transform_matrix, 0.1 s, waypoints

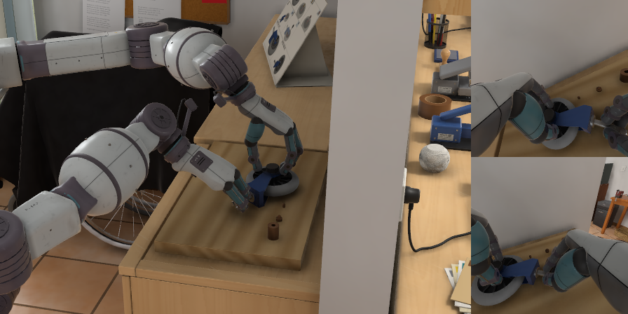R 843 -123 61, 40 41 -82, 71 -71 0, 3, tips 22 45 153, 30 67 154, 6 70 154. L 908 -16 90, -2 -2 -100, -100 -2 2, 40, tips 21 -28 153, 30 -88 155, 6 -88 154. Camera 984 -1634 916, -9 89 -45, 100 10 0
right matrix: 0.580 0.708 0.404 0.843 0.580 -0.706 0.405 -0.123 0.572 -0.001 -0.820 0.061; gripper: 0.003; thumb: 0.022 0.045 0.153; index: 0.030 0.067 0.154; middle: 0.006 0.070 0.154
left matrix: 0.019 -1.000 -0.017 0.908 -1.000 -0.019 -0.017 -0.016 0.016 0.018 -1.000 0.090; gripper: 0.040; thumb: 0.021 -0.028 0.153; index: 0.030 -0.088 0.155; middle: 0.006 -0.088 0.154

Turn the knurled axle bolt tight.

right matrix: 0.585 0.710 0.393 0.843 0.584 -0.705 0.404 -0.123 0.564 -0.007 -0.826 0.060; gripper: 0.000; thumb: 0.022 0.056 0.149; index: 0.030 0.063 0.153; middle: 0.006 0.065 0.152
left matrix: 0.432 -0.902 -0.006 0.910 -0.902 -0.432 -0.003 -0.018 0.000 0.007 -1.000 0.090; middle: 0.006 -0.089 0.154
